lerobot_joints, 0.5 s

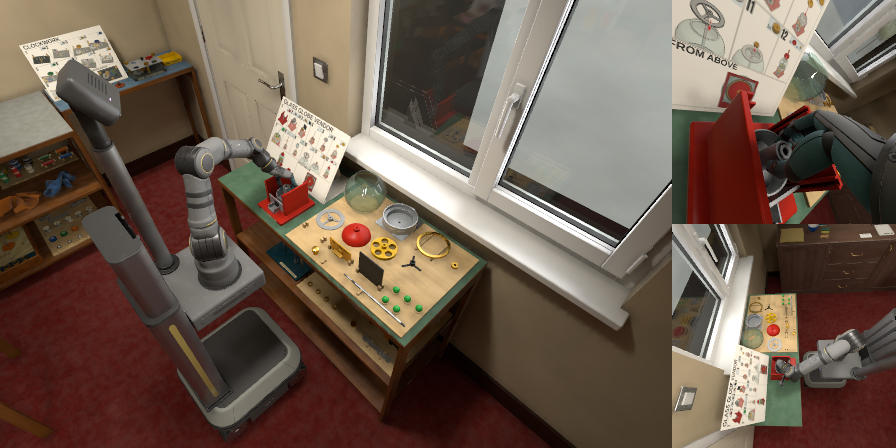R joints -60 17 -31 109 -35 56 100, 456 121 895, 0 -2 -100, 63 -77 1, 20, tips 12 23 104, 20 56 105, 5 55 105. Torso joints 461. Base. Camera -182 -842 1920, 47 49 -74, 73 -69 0
{"j1.pos": -59.7, "j2.pos": 16.9, "j3.pos": -31.4, "j4.pos": 108.9, "j5.pos": -35.2, "j6.pos": 56.0, "j7.pos": 100.2, "grip.pos": 25, "thumb_x.pos": 12.1, "thumb_y.pos": 23.0, "thumb_z.pos": 104.4, "index_x.pos": 20.0, "index_y.pos": 55.5, "index_z.pos": 105.1, "middle_x.pos": 5.4, "middle_y.pos": 55.4, "middle_z.pos": 105.2, "t1.pos": 460.8, "forward.pos": 0.0, "left.pos": 0.0, "turn_left.pos": 0.0}

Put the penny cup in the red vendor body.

{"j1.pos": -59.6, "j2.pos": 17.9, "j3.pos": -31.4, "j4.pos": 109.8, "j5.pos": -35.5, "j6.pos": 54.4, "j7.pos": 101.4, "grip.pos": 7, "thumb_x.pos": 14.1, "thumb_y.pos": 38.0, "thumb_z.pos": 100.4, "index_x.pos": 18.9, "index_y.pos": 48.0, "index_z.pos": 103.1, "middle_x.pos": 5.0, "middle_y.pos": 46.6, "middle_z.pos": 101.6, "t1.pos": 460.8, "forward.pos": 0.0, "left.pos": 0.1, "turn_left.pos": 0.0}
